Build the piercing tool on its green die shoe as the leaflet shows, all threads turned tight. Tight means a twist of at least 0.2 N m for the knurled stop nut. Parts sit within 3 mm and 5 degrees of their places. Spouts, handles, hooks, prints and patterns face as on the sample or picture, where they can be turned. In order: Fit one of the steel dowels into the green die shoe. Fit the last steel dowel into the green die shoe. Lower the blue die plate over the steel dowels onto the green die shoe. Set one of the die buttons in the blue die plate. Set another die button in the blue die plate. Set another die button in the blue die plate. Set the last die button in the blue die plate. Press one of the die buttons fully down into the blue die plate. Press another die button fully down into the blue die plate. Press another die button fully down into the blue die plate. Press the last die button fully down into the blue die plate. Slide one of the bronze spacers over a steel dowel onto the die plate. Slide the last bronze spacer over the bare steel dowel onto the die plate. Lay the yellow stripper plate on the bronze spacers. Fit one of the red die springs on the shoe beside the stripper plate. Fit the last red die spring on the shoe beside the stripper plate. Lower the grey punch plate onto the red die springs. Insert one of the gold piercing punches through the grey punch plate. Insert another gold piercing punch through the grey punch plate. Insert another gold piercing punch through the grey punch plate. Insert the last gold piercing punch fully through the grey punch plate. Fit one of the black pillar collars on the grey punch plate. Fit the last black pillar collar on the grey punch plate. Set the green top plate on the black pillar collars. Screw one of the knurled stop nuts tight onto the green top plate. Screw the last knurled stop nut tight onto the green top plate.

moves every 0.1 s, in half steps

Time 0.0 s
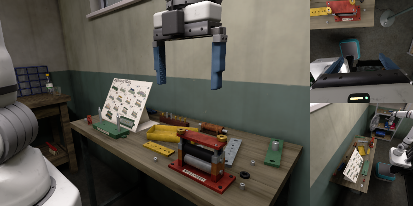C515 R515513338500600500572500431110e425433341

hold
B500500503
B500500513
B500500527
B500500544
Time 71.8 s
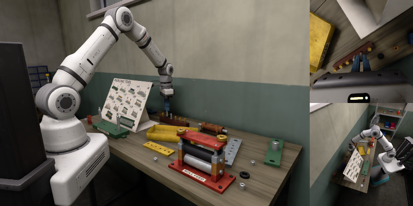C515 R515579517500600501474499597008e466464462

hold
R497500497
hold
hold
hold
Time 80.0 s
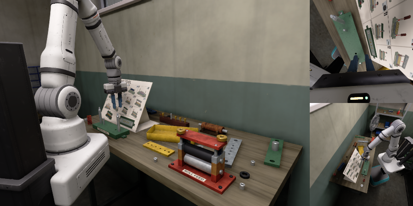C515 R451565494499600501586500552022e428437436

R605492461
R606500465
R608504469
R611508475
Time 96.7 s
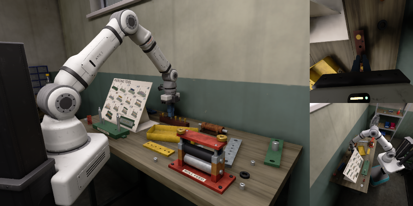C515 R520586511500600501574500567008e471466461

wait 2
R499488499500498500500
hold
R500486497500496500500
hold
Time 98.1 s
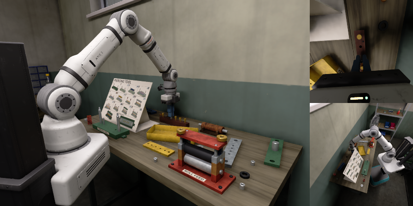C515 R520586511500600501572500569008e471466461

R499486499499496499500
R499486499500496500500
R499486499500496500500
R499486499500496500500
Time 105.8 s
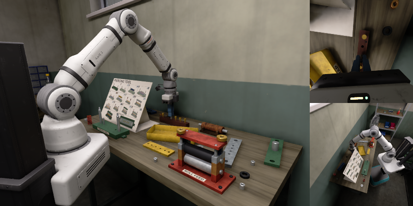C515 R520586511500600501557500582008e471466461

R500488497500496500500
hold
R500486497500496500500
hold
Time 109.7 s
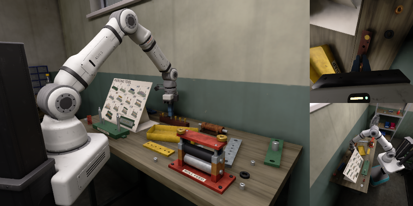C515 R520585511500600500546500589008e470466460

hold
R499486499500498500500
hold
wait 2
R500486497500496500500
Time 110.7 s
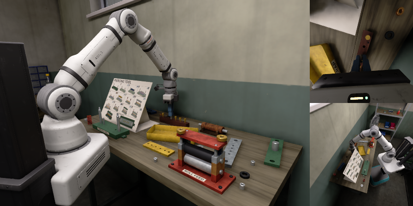C515 R520585511500600501543500590008e471466460

hold
hold
R499488499500500500500
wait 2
R499486499
R500486497500498500500
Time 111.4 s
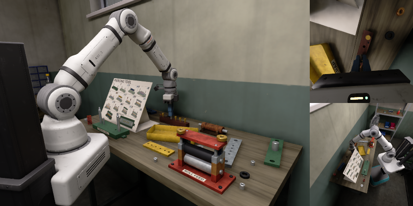C515 R520585511500600500543500590008e470466460

hold
R500484497500498500500
hold
R499482499500498500500
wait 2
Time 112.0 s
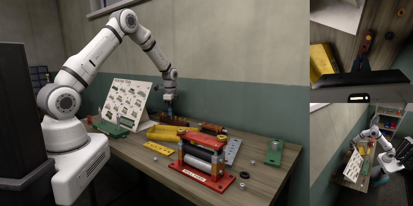C515 R520585511500600500541500591008e470466460

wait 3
R500484497500498500500
hold
R500486497500496500500
hold
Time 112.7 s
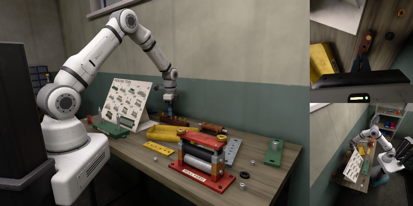C515 R520585511499600500540500592008e471466460

R500486497499496499500
R500488497
hold
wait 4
R499488499500498500500
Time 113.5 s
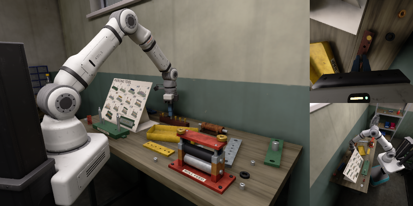C515 R520585511500600500538500592008e471466460

R499488499500496500500
hold
R499488499500496500500
R499488499500496500500
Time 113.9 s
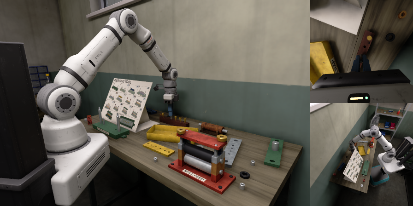C515 R520585511500600500537500593008e470466460

R499488499500496500500
hold
hold
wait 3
R499486499500498500500
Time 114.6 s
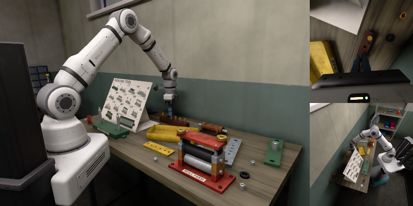C515 R520585511500600500535500594008e470466460

hold
R500486497500496500500
hold
R500486497500496500500
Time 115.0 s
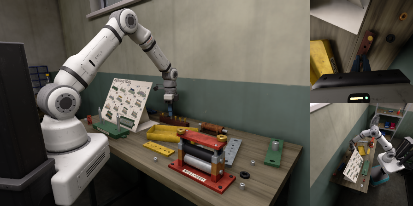C515 R520585511500600500533500594008e470466460

R499486499500496500500
hold
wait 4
R500486497500498500500
R500486497500496500500
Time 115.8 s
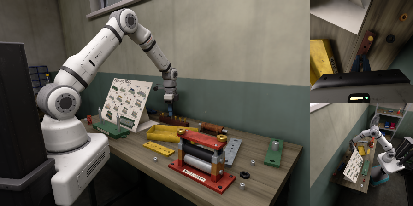C515 R520585511500600500532500595008e470466460

hold
R500486497500496500500
hold
R499486499499496499500
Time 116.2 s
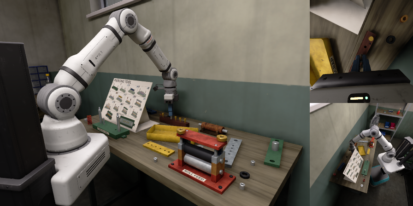C515 R520585511500600500530500596008e470466460

hold
hold
R500486497500500500500
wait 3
R499486499500498500500
hold
hold
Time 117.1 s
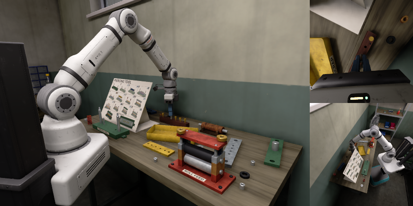C515 R520585511500600500528500596008e470466460

R499484499500496500500
hold
hold
hold
hold
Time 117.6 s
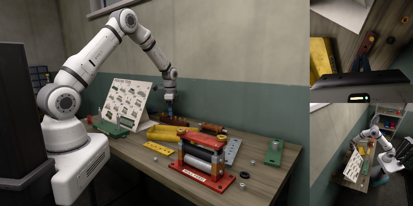C515 R520585511500600500527500596008e470466460

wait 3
R499486499500498500500
R499486499500496500500
R499486499500496500500
R499486499500496500500
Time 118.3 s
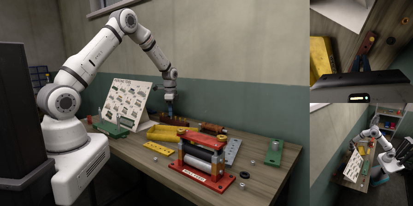C515 R520585511500600500525500597008e470466460

R499488499500496500500
hold
hold
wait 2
R499488499
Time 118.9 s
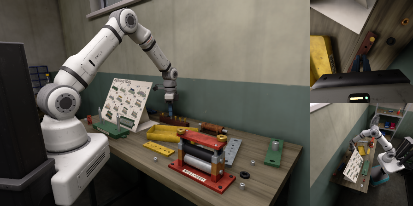C515 R520585511500600500524500597008e470466460

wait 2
R499488499500498500500
R500488497500496500500
hold
R499486499499496499500
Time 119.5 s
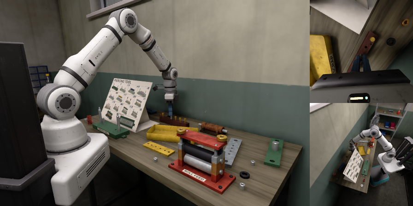C515 R520584511500600500522500597008e470465460

hold
R499486499500496500500
hold
hold
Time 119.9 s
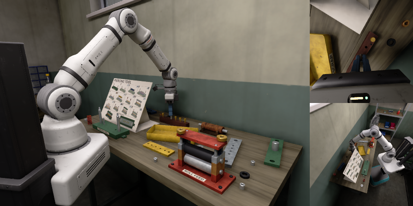C515 R520584511500600500520500598008e470465460

hold
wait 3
R499486499500498500500
hold
R499486499500496500500
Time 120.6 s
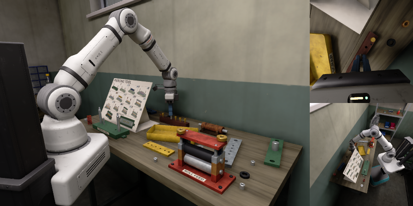C515 R520584511500600500520500598008e470465460

hold
hold
R499486499499498499500
hold
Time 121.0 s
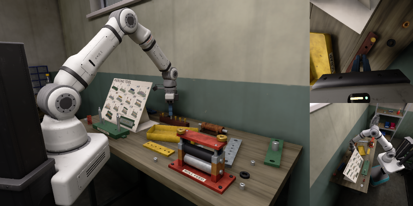C515 R520584511500600500518500598008e470465460

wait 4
R500486497500498500500
R500484497
hold
R499484499500498500500
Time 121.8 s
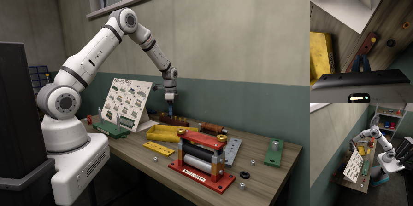C515 R520584511500600500517500599008e470465460

hold
R499484499500498500500
hold
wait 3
R500484497500498500500
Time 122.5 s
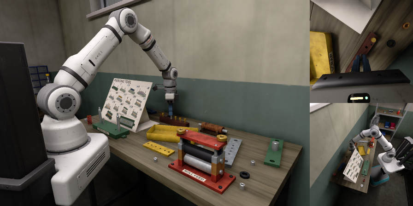C515 R520584511500600500516500599008e470465460

R500484497500496500500
hold
R500486497500496500500
hold
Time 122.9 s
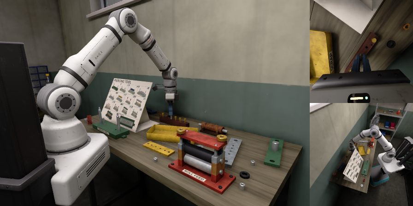C515 R520584511500600500514500599008e470465460

hold
R499488499499498499500
hold
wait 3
R500486497500498500500
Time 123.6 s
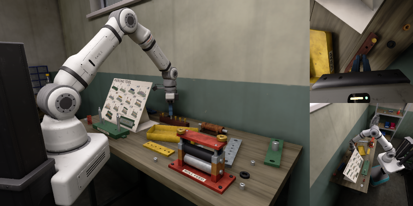C515 R520584511500600500513500599008e470465460

hold
R498486496500496500500
hold
R500486497500498500500
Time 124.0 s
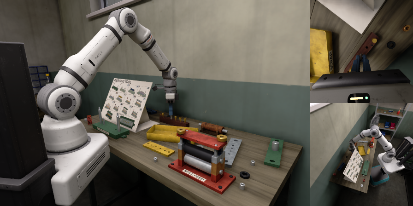C515 R520584511500600500511500599008e470465460

R499486499500498500500
hold
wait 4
R498486496500498500500
R498486496500496500500
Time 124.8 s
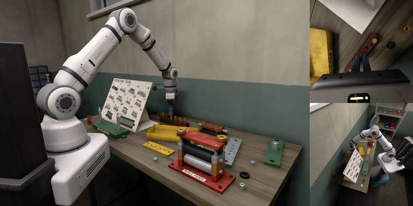C515 R520584511500600500510500599008e470465460

hold
R500486497499496499500
hold
R500486497500498500500
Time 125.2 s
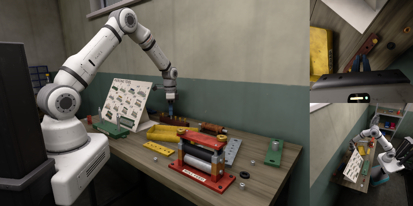C515 R520584511500600500508500600008e470465460

R500486497500498500500
hold
hold
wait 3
R497486497500498500500
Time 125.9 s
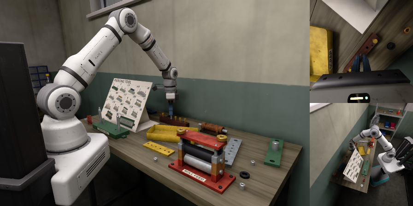C515 R520584511500600500507500600008e470465460

R497486497500496500500
hold
R497488497500498500500
R497488497500498500500
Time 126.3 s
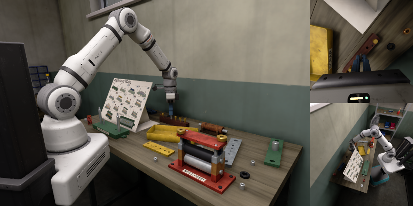C515 R520584511500600500505500600008e470465460

hold
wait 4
R499486499500498500500
hold
R499486499500496500500
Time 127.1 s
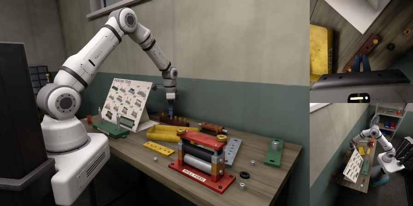C515 R520584511500600500504500600008e470465460

hold
hold
R499486499500498500500
hold
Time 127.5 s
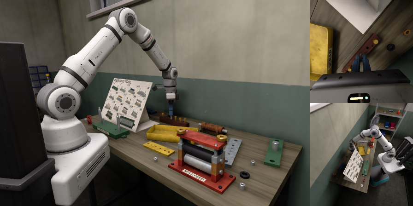C515 R520584511500600500502500600008e470465460

hold
hold
R499484499
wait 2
R500486497500498500500
hold
